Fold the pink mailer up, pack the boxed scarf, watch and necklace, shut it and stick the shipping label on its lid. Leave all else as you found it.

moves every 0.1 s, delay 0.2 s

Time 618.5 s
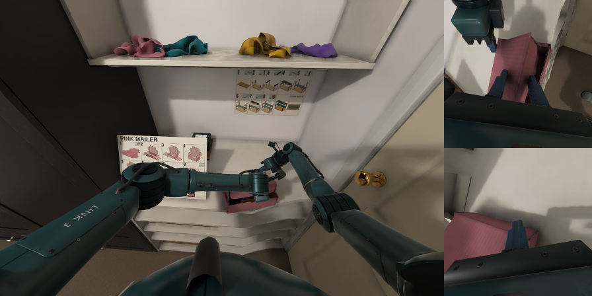C539 R547648382449584518577535554000e571588299 L540634349525582551517548414041e457566304 E495540

R501497501 L493511490484500497500
R501491503 L498512489486500497515
R502485506 L502513489491500498500
R502485506 L502515490
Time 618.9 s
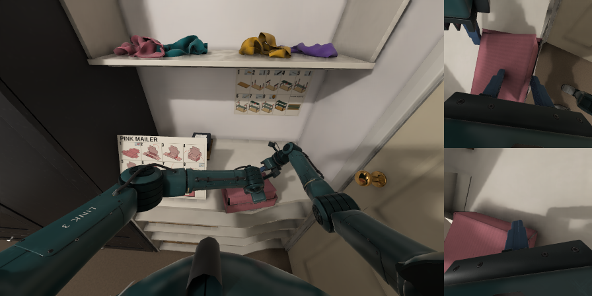C539 R547648382449584517577535554000e571588299 L538639345529590533518529406053e455568304 E495540

R501484504 L501514492498500500500
R498482501 L501512495
R497481501 L501508498
R496481500
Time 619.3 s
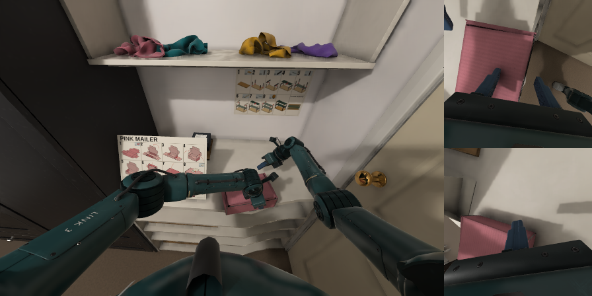C539 R547641384449584517577535554000e572586300 L539645341530592526518521404068e455571302 E495540

R497486500
R499495500
hold
hold
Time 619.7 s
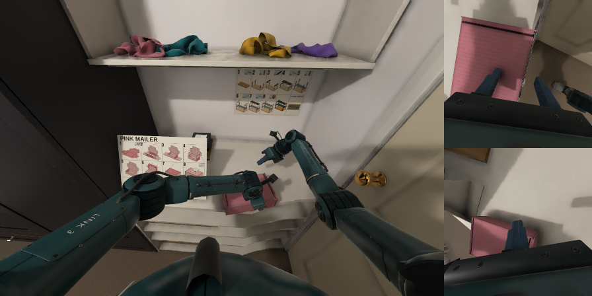C539 R546634384449584518577535554000e573586300 L539646341530592526518521404068e456572301 E495540

R496494500511495493530 L501484494499500499500
R492489500521490485500 L502469488499500497500e485486509
R491489498526487480500 L502468480500501493500e477489508
R492490499527486478500 L503477469500501489460e472499503
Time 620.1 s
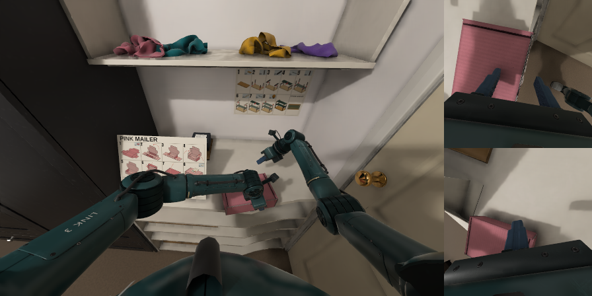C539 R545632384455586524576523561003e573588297 L539642339531592526519520404068e455571302 E495540

R492491499527485478500 L504484463500501487460
R491490500527483480500 L504487461500501487460
R490489500526480485500 L504489461499501487460
R488488500526477490500 L504491463499502487460
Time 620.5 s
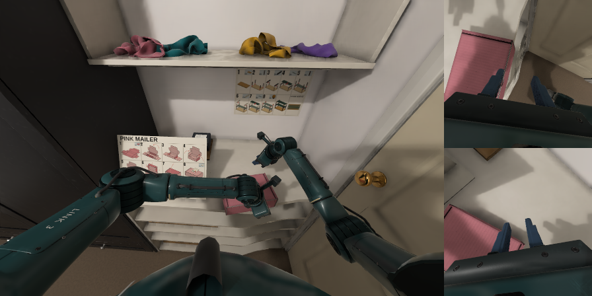C539 R541628384474582551560472575030e578597287 L540633325546585525521518404051e444570304 E495540

R486488501527475497500 L502494478500501492462
R486488501525476502500 L501498493
R493492501516486503500
R499497501506495502500 L500501500
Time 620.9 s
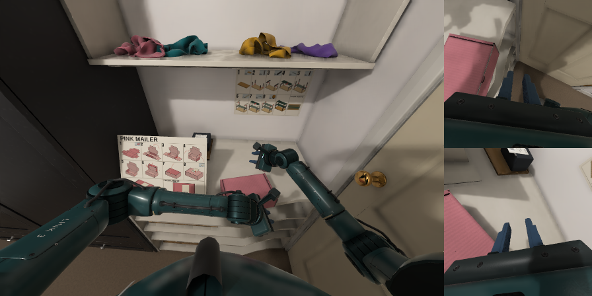C539 R536623384461560569529436572030e586599279 L542629313558578524522514403015e435577300 E495540

hold
hold
R500500500
B504504501
B512510502
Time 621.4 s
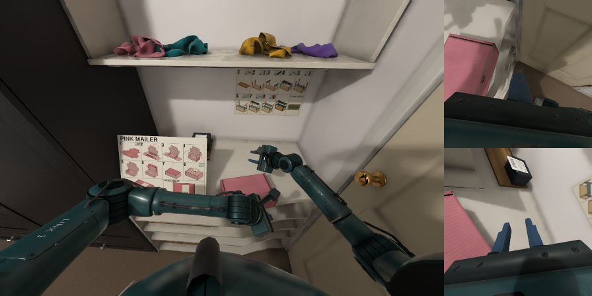C539 R535621384453553571524430568030e590598276 L542629313558578524521514403000e435577300 E495540

B521517503
B528524504
B533529505
B536532505
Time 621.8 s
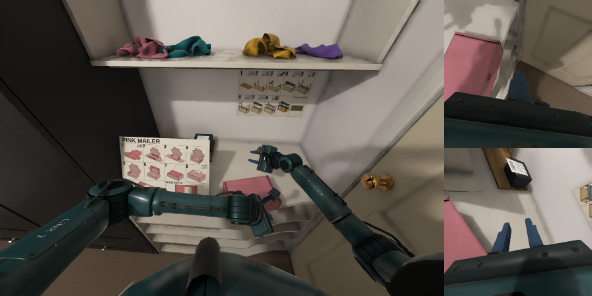C539 R534621384453553571524430568030e589599277 L541629313558578524522514403000e435577300 E495540

B538533505
B538533506
B536531506
B532527505
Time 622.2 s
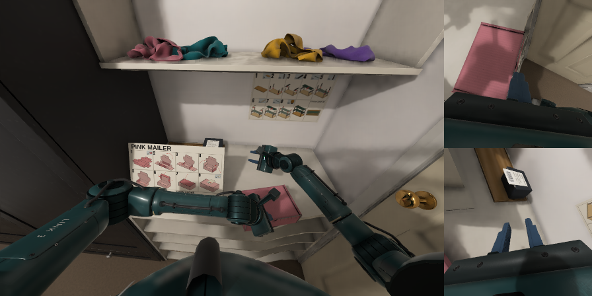C539 R534621384453553571524430568030e589598276 L541629313558578524521514403000e435577300 E495540

B526522504
B519516503
B510509501
hold
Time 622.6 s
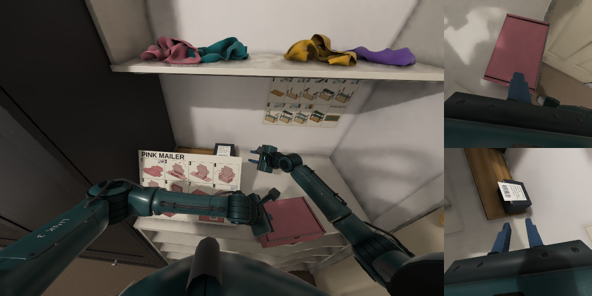C539 R535621384453553571524431568030e590598276 L542629313558578524521514403000e436577300 E496540

hold
hold
hold
hold
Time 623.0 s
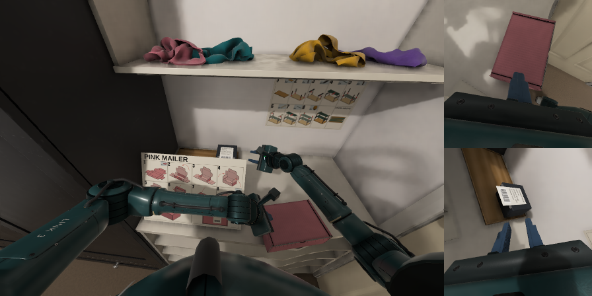C539 R534621384453553571524430568030e589598277 L541629313558578524521514403000e435577300 E495540

hold
R494505502513496495500
R488511505526493489500
R486514505531492486500
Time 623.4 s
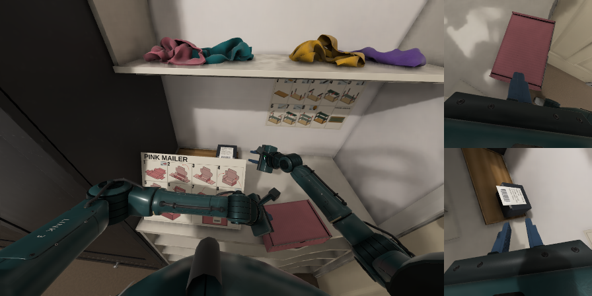C539 R534621384453553571524430568030e590598276 L541629313558578524521514403000e435577300 E495540

R485512505529491487500
R483515506522490489500
R483517508516490492500
R484518508511490493500
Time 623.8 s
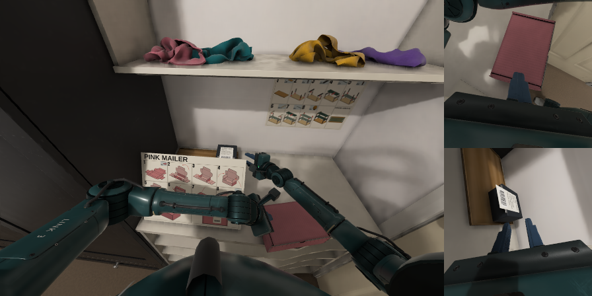C539 R528627386451530582503406535030e589599275 L541629313558578524521514403000e435577300 E495540

R483519508506490495500
R482518507502490497500
R488511504
hold
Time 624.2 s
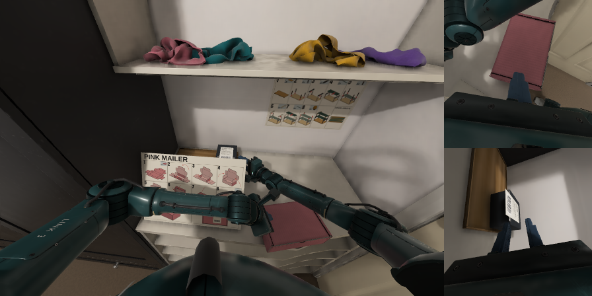C539 R521634390442520578489402517030e589589290 L541629313558578524522514403000e435577300 E495540

hold
hold
hold
hold
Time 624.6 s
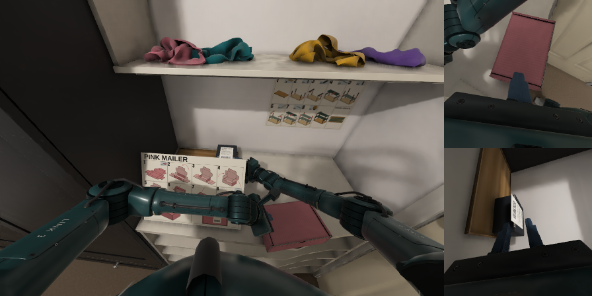C539 R518637391438521576487402516030e585587294 L541629313558578524521514403000e435577300 E495540

hold
R500501499
hold
R500500500
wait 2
R496505505
R490512512500499500493
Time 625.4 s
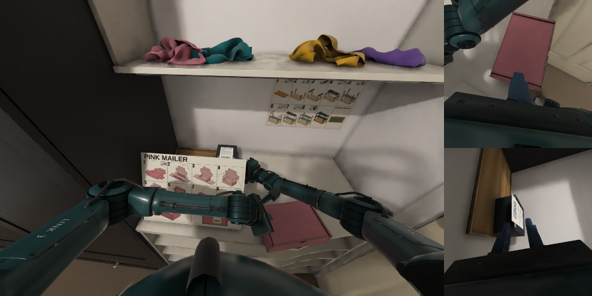C539 R518637391438521576487402516030e585587294 L541629313558578524521514403000e435577300 E495540

R485512517
R484507519500500500493
R488503514
R495501507500500500493
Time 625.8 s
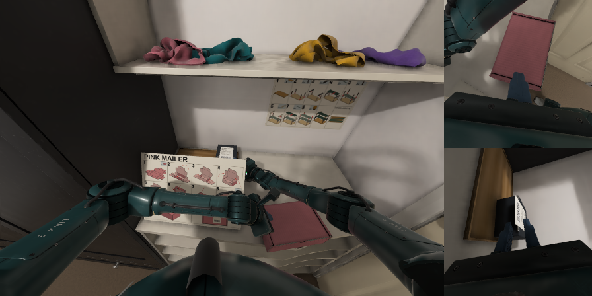C539 R514641395437521575487402516023e576586299 L541629313558578524522514403000e435577300 E495540

hold
R500501500500500500496
hold
R500500499500500499497
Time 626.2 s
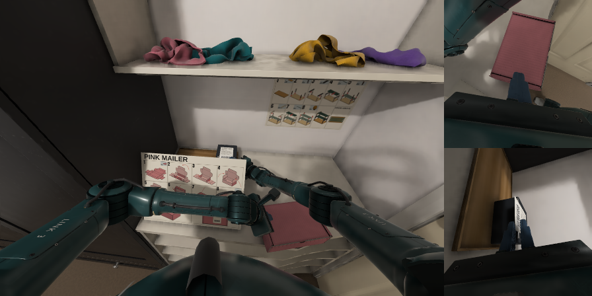C539 R511642399437521575487402516011e568585302 L541629313558578524521514403000e435577300 E495540

hold
R501502499499500500500
hold
hold
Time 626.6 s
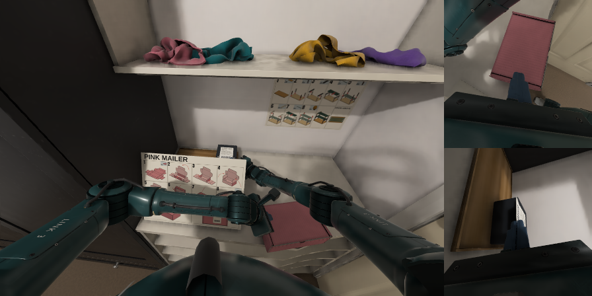C539 R511641399437521575486402516000e568585302 L541629313558578524521514403000e435577300 E495540

hold
R501499498
R501496497
R500493497
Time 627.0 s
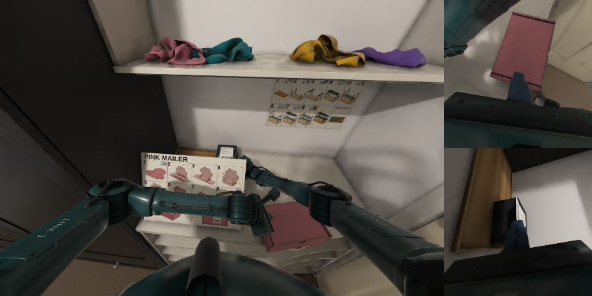C539 R511641399437521575487402516000e568585302 L541629313558578524521514403000e435577300 E495540

R500491497
R499488492
R499484488
R499481486
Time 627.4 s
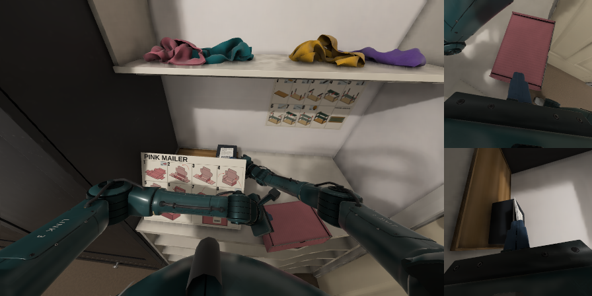C539 R511638397437521575486402516000e573585301 L542629313558578524521514403000e435577300 E495540

R500481485
R504478487
R509477490
R507485494
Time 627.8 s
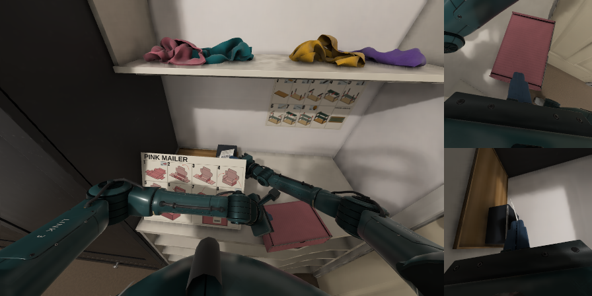C539 R511630391437522575486402517000e584587295 L541629313558578524521514403000e435577300 E495540

hold
hold
hold
R517499490
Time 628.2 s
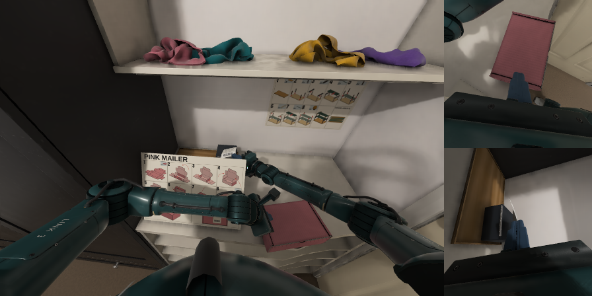C539 R513625389437522575486402516000e590587291 L541629313558578524521514403000e435577300 E495540

R535498478499498501500
R544499467498497501500
R543500461498496501500
R539502455497496501500
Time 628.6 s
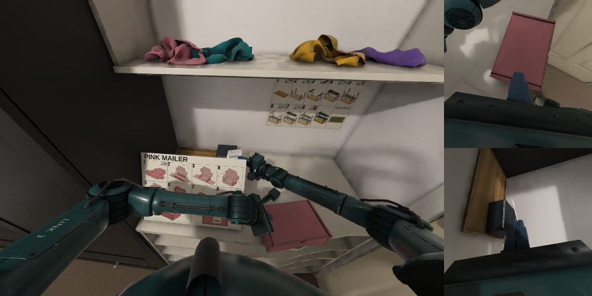C539 R523624383436522574487402517000e597585287 L541629313558578524521514403000e435577300 E495540

R536502451497496501500
R533503448498496501500e533473471
R532503449499496502500e528472474
R532502449499496502500e525472472
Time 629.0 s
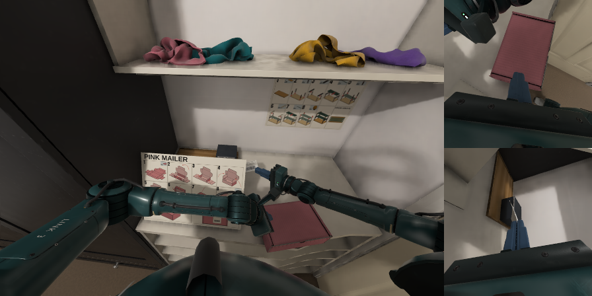C539 R540625363432524569487403520000e615576275 L541629313558578524521514403000e435577300 E495540

R532502448499495501500
R531501448499495502500
R531502448500496502500
R532502448500496502500
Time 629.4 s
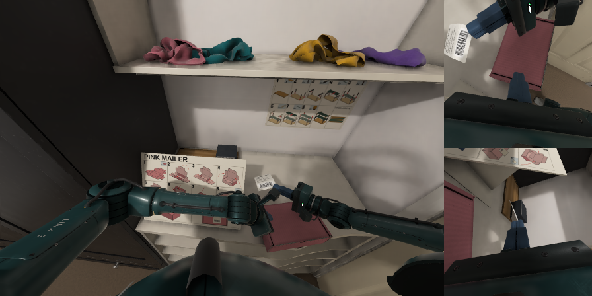C539 R554626340427524565487403521000e626563262 L541629313558578524521514403000e435577300 E495540

R532501449500496502500
R529500454500497502500
R525501460500497501500
R514501477
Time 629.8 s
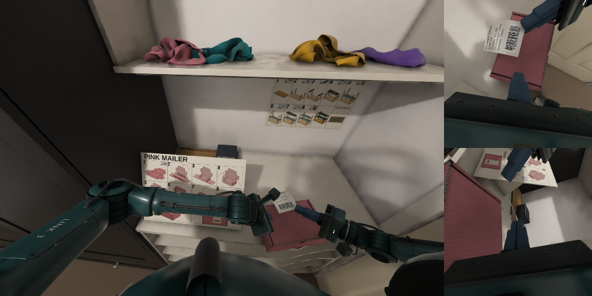C539 R568626318424522561489403521000e632551253 L541629313558578524521514403000e435577300 E495540

R504500493
hold
hold
R500510501 L511499507
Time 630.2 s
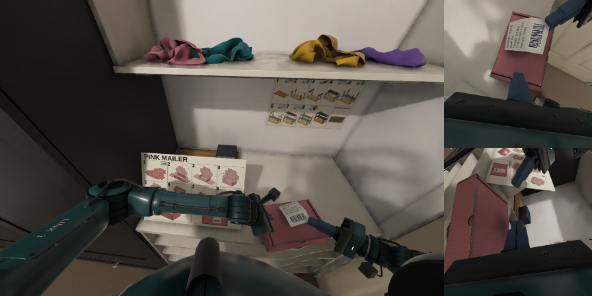C539 R573626310422521559489403521000e633546250 L541629313558578524521514403000e435577300 E495540

R500519501 L523499515
R500522498 L528500519
R502521495 L527501518
R502519494 L526502517
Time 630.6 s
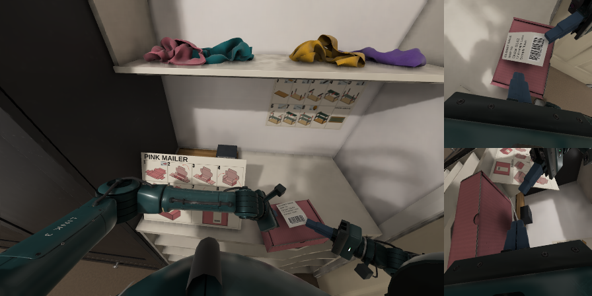C539 R573631310422521559490403521000e632550251 L548629317558578524521514403000e440576301 E495540

R502517495 L525505517500501500500
R502515497 L526507517
R502512498 L524509516
R501507498 L514516509
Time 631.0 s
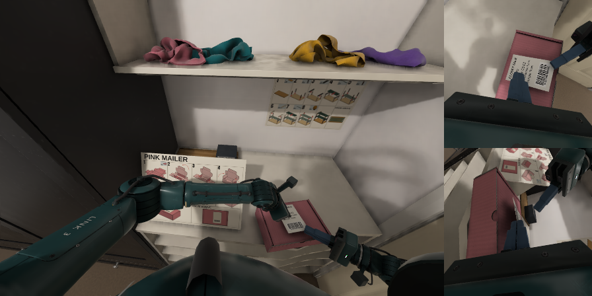C539 R573640307422521559489403521000e631557252 L559631325558578523521514403000e453574301 E495540

R500502499 L504524503
L500526500
L499522500e506506495
L500515500
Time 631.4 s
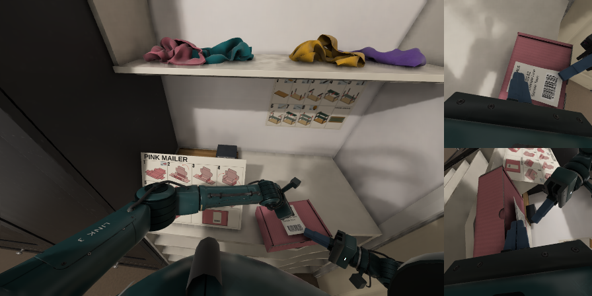C539 R574642307422521559489403521000e630559252 L565639328558578523521514403000e462576297 E495540

L500508500
hold
L499504500
hold
